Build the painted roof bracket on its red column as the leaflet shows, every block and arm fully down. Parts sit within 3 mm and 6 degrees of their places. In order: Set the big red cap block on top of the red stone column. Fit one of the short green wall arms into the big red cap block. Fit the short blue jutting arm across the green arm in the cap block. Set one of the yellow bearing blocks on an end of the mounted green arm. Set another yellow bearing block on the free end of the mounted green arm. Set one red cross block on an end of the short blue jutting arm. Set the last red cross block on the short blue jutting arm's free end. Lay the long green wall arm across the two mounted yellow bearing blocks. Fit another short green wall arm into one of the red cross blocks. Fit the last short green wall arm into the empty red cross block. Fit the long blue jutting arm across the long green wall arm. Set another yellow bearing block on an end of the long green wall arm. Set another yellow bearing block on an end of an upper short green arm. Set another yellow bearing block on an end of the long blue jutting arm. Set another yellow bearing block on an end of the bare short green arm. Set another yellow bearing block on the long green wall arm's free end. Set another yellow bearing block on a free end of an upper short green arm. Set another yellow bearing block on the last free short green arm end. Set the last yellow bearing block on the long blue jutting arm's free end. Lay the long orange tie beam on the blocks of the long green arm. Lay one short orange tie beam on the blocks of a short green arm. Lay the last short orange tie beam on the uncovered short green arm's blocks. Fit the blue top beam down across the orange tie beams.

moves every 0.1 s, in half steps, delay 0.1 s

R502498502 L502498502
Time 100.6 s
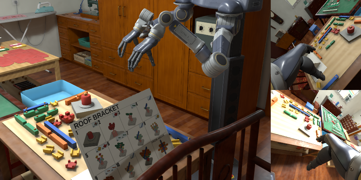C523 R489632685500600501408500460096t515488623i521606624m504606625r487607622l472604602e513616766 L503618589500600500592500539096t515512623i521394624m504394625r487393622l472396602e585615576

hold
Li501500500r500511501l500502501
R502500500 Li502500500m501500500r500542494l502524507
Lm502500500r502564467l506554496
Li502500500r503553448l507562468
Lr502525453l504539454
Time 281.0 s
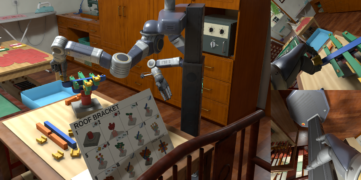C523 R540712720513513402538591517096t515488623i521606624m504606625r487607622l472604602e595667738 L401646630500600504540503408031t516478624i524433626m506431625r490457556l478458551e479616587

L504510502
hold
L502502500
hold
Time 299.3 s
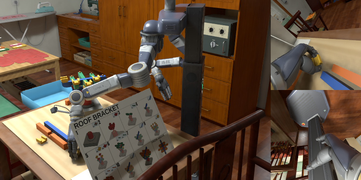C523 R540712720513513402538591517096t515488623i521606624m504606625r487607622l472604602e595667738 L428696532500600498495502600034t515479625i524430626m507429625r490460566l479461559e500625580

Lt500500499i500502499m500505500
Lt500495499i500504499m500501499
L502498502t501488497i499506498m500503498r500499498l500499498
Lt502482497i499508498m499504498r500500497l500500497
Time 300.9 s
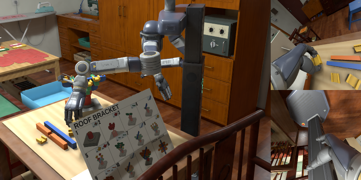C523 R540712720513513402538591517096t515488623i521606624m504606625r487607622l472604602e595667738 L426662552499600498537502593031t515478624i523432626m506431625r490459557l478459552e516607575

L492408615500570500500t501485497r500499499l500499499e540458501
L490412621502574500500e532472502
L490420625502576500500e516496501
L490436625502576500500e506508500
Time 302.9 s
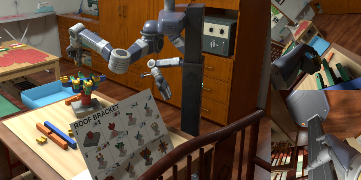C523 R540712720513513402538591517096t515488623i521606624m504606625r487607622l472604602e595667738 L416637663499600502538502407031t515478624i523432626m506431625r490458556l478458551e477611588

L503516508
L502522502
L502524500
L502522500
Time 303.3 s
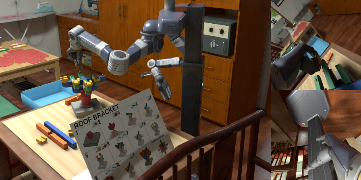C523 R540712720513513402538591517096t515488623i521606624m504606625r487607622l472604602e595667738 L416642664499600502537502407031t515478624i523432626m506431625r490458556l478458551e477614588

L502516500
L502508502500502500500
hold
hold
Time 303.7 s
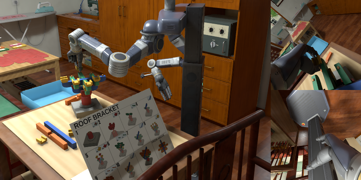C523 R540712720513513402538591517096t515488623i521606624m504606625r487607622l472604602e595667738 L416644664499600502536502407031t515478624i523432626m506431625r490458556l478458551e477616588

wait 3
L504498500
hold
L504498500
hold
hold
L502500502500496500500
L502502502500494500500
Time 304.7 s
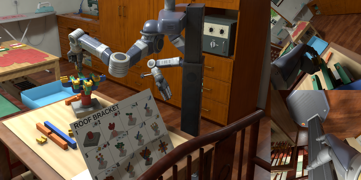C523 R540712720513513402538591517096t515488623i521606624m504606625r487607622l472604602e595667738 L416644664499600502537502407031t515478624i523432626m506431625r490458556l478458551e477616588

L504502504502494498500
L504502504
L502506502500498500500
L502510500
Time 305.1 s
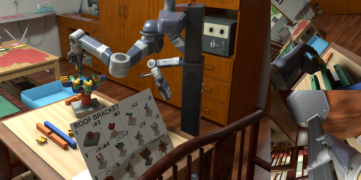C523 R540712720513513402538591517096t515488623i521606624m504606625r487607622l472604602e595667738 L416646665500600503540503409031t515478624i523432626m506431625r490458556l478458551e478617588

L502512500
L504510502
L504506502
L502502502e504494496
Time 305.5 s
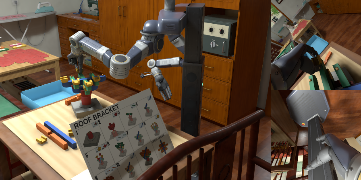C523 R540712720513513402538591517096t515488623i521606624m504606625r487607622l472604602e595667738 L416648665500600503540502409031t515478624i523432626m506431625r490458556l478458551e478618588

Le500492498
hold
hold
hold
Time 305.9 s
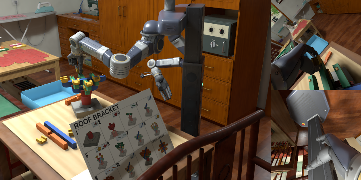C523 R540712720513513402538591517096t515488623i521606624m504606625r487607622l472604602e595667738 L416648665500600503540502409031t515478624i523432626m506431625r490458556l478458551e478617588

Lt501489498i500507498m500504499r500499500
Lt500496500i500502500m500501500
Lt500501500i500499500m500499500r500501500
Lt500502500i499497500m500498500r500501500
Lt500503500i499497500m500497500
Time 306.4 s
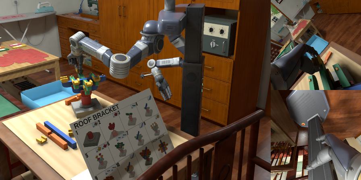C523 R540712720513513402538591517096t515488623i521606624m504606625r487607622l472604602e595667738 L416648665500600503540502409033t514479625i524431626m506430625r490457556l478458551e478617588

Lt500504500i500496500m500496500
Lt500504500i500492500m500495500r500500503l500502504
Lt501502500i500494499m500496500r500501503l500501503
Lr500501507l501502506
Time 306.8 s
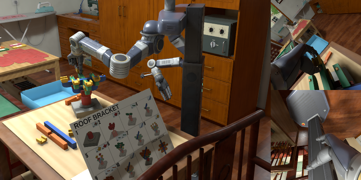C523 R540712720513513402538591517096t515488623i521606624m504606625r487607622l472604602e595667738 L416648665500600503540503409044t514483625i523425626m506425625r490459558l478459553e478617588

Ll500500503
Ll500500503
L504492500r500500502l500500502
L504482500r500500502
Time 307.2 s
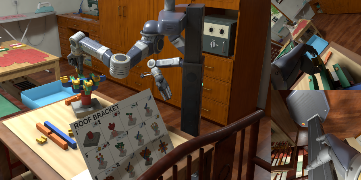C523 R540712720513513402538591517096t515488623i521606624m504606625r487607622l472604602e595667738 L416648665500600503540502409046t515484625i523423625m506424625r490460563l478460557e478617588

L504464494r500500502
L503450486500502502500
L504436470498502504500i501501500r500500501l500501501
L503426454496502504500e513462489
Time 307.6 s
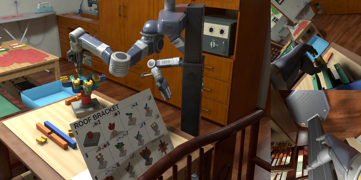C523 R540712720513513402538591517096t515488623i521606624m504606625r487607622l472604602e595667738 L416641663500600503540503408046t515484625i523423625m506424625r490460565l478460558e478614587

L504428436496504506500e523464484
L505440422497504508500l501500501e533478480
L505458403495504510500e539492477
L506476387495506512500e547502477
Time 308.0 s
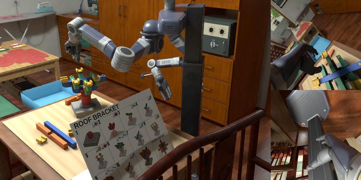C523 R540712720513513402538591517096t515488623i521606624m504606625r487607622l472604602e595667738 L416625646493600500537503407045t515484625i524423625m506424625r490460566l479461560e486608583

L506498377495508512500e555514476
L505518369493508515500e553524480
L507542367493508515500e551536485
L507562367495508514500e549544489
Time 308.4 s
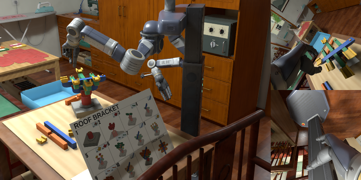C523 R540712720513513402538591517096t515488623i521606624m504606625r487607622l472604602e595667738 L417627619483598497532503405045t515484625i524423625m506424625r490460566l479461560e497613578

L505578373495506514500e542552495
L504588383493506515500e532550500
L505592399495506512500e522542503
L504594414495506510500
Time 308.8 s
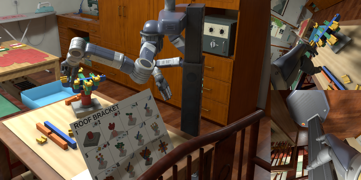C523 R540712720513513402538591517096t515488623i521606624m504606625r487607622l472604602e595667738 L417645591472596495527503404045t515484625i524423625m506424625r490460566l479461560e505624578

L503594432495504508500
L503592450496502506500
L502590466498502504500e501532510
L501588480e501530512
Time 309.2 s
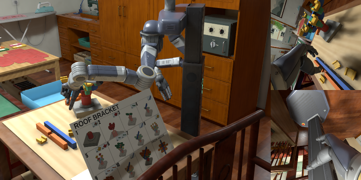C523 R540712720513513402538591517096t515488623i521606624m504606625r487607622l472604602e595667738 L417666577467594494524502403045t515484625i524423625m506424625r490460566l479461560e506632580

L501578492498500502500e499532512
L502564500e501528512
L502542502
L502524502
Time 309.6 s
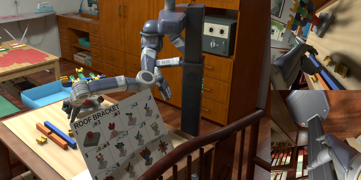C523 R540712720513513402538591517096t515488623i521606624m504606625r487607622l472604602e595667738 L417682575466594494524502403045t515484625i524423625m506424625r490460566l479461560e506638583

L502510502
hold
hold
hold
L502506502
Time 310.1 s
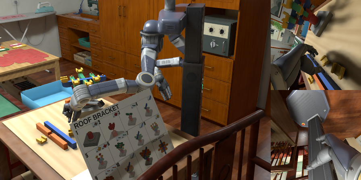C523 R540712720513513402538591517096t515488623i521606624m504606625r487607622l472604602e595667738 L417684575466594494524502403045t515484625i524423625m506424625r490460566l479461560e506639583

L502516502
L502526502
L500532502
L500532502
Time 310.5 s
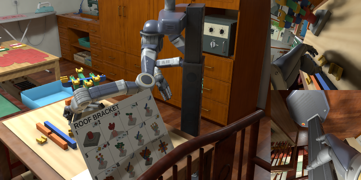C523 R540712720513513402538591517096t515488623i521606624m504606625r487607622l472604602e595667738 L417689575466594494524502403045t515484625i524423625m506424625r490460566l479461560e506641584

L502526502
L502520500
L502514502
L502508502
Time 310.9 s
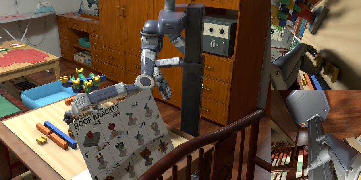C523 R540712720513513402538591517096t515488623i521606624m504606625r487607622l472604602e595667738 L417695575466594494524502403045t515484625i524423625m506424625r490460566l479461560e505643586

hold
L502500500
hold
hold
hold
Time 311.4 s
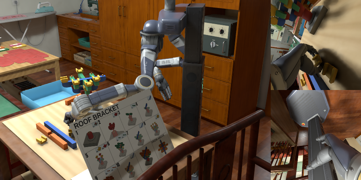C523 R540712720513513402538591517096t515488623i521606624m504606625r487607622l472604602e595667738 L417696575466594494524502403045t515484625i524423625m506424625r490460566l479461560e505644586

Lt500494500i500505500m500505500
hold
Lm500505500
Lt500495500i500505500m500505500
Lt500495500m500505500
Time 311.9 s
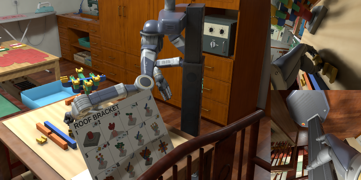C523 R540712720513513402538591517096t515488623i521606624m504606625r487607622l472604602e595667738 L417696575466594494524502403034t515478625i524429625m506429626r490460566l479461560e505644586

Lt500500499i500505500m500501500
Lt500494499i499501500m500502499l500500499
Lt501488497i499503499m500504498r500500497l500500497
Lt501483496i499505498m500506497
Lm500507498r500500497
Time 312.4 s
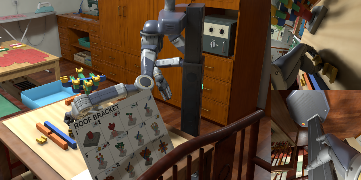C523 R540712720513513402538591517096t515488623i521606624m504606625r487607622l472604602e595667738 L417696575466594494524502403032t515477624i524430625m506430625r490460564l479461558e505644586

L502494502i499507499m500508498r500500497l501499497
L502486502t501486497
L502470502i499508499r500500497e503486490
L502452502r500500497l500500498e503476484
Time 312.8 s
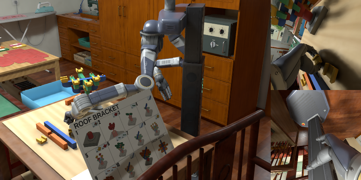C523 R540712720513513402538591517096t515488623i521606624m504606625r487607622l472604602e595667738 L417694575466594494524502403031t515476624i524430626m507430625r490460561l479460555e505642585

L502434502
L502418502500502500500i499507498r500499497l500500498
L502408502
L502406506500502500500
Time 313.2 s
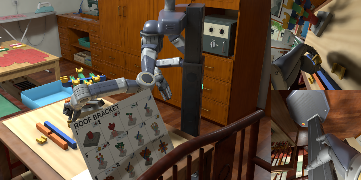C523 R540712720513513402538591517096t515488623i521606624m504606625r487607622l472604602e595667738 L417679575466594494523502403031t515476624i524430625m507430625r491459558l479460553e506636582

L505408516500506500500r499499499l500499499e497458484
L508408528500514500500e491454485
L509406541500522500500e487456489
L512406557500528500500r500499499l500499499e481462493
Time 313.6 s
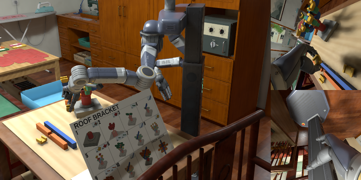C523 R540712720513513402538591517096t515488623i521606624m504606625r487607622l472604602e595667738 L418661578466594495518502402031t515476624i524430625m507430625r490458557l479459552e506629579

L517412573500536500500e478462496
L520424589502546500500e468468500
L521440603502554500500e462474505
L522460617500560500500e460474507
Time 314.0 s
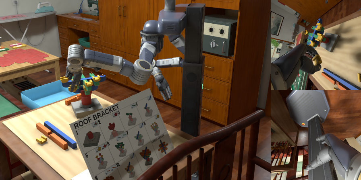C523 R540712720513513402538591517096t515488623i521606624m504606625r487607622l472604602e595667738 L422640597466594507485502401031t515476624i524430625m507430625r490458556l478458551e499620579

L524476625500564498500e464460506
L527490626500564498500e466442506
L526498624502564500500e451456515
L524500621502562500500e436478526
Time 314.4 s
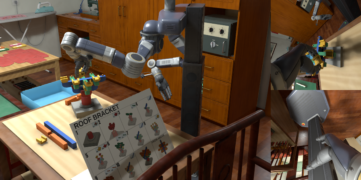C523 R540712720513513402538591517096t515488623i521606624m504606625r487607622l472604602e595667738 L427636624473594521442501419031t515476624i524430625m507430625r490458556l478458551e490610581

L522500611502556500500e436476528
L519500597500548500500e442474532
L518498581500540500500e448488532
L514498565502532500500e454498531
